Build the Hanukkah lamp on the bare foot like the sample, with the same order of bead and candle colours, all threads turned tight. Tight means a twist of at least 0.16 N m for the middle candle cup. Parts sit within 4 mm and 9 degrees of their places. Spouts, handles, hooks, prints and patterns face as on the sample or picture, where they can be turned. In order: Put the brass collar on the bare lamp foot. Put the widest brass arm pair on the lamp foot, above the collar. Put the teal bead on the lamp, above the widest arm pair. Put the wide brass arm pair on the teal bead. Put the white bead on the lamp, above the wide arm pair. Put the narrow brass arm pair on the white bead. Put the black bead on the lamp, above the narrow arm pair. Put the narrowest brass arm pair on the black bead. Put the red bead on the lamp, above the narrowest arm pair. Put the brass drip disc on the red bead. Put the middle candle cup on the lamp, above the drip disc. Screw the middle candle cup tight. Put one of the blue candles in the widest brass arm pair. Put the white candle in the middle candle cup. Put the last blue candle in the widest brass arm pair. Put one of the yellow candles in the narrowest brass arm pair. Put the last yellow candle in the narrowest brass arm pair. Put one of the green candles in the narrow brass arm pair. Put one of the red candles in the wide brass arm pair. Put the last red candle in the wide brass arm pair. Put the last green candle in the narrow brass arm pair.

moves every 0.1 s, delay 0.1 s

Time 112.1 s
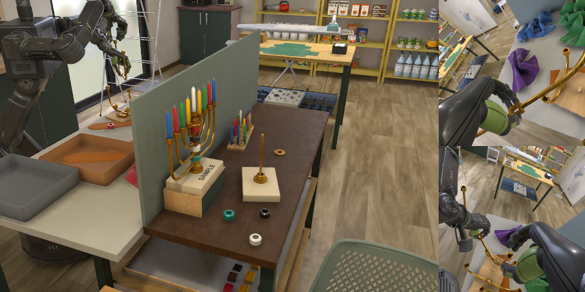C527 R375578696481597515560500580030t515525624i523569626m506570625r490541566l479539559e354572607 L368631739501600500405501468015t515468624i525439625m506439625r490458556l478458551e336568802

R501526499 L518504550500515500500
R504539498 L520506543501514500500t505467485
R506549497 L516509534501512499500
R506552496 L510510520500508499500
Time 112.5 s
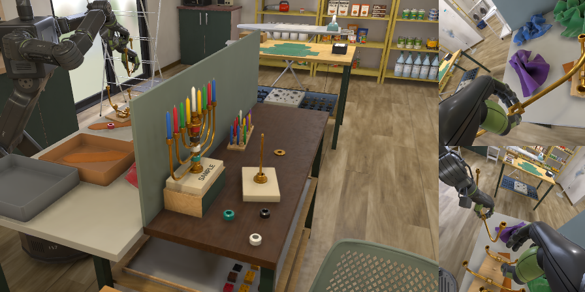C527 R376591696481597515560500580031t515524624i523569626m506570626r490541566l479539559e353578605 L375634760501600499401501489015t516468624i525439625m506439625r490458556l478458551e314572822

R506552497 L505510510500505500500
R506553497 L501506504
R505554497
R504553497 L499498499500500499500
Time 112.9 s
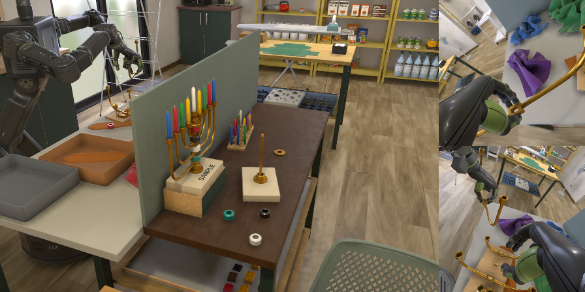C527 R380618695480597514560500580031t515524624i523569626m506570626r490541566l479539559e348593600 L377638764501600499400501496015t516468624i525439625m506439625r490458556l478458551e309574825

R503553498e492520496
R500553497e491520496
R497552496
R493552496 L499498499
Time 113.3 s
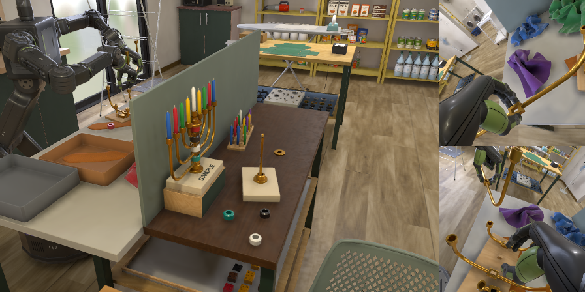C527 R381641694480597514560500580031t515524624i523569626m506570626r490541566l479539559e344603598 L378638764502600499400502496015t516468624i525439625m506439625r490458556l478458551e309575826

R490549497
R491541498
R495528499
R499514499
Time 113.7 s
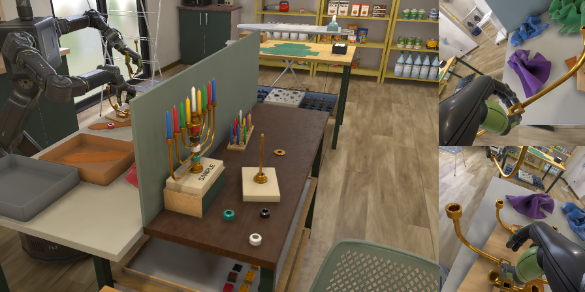C527 R378658693481597514560500580031t515524624i523569626m506570626r490541566l479539559e340609598 L378638764502600499400502496015t516468624i525439625m506439625r490458556l478458551e309575826

hold
hold
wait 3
R499498498 L499498498
hold
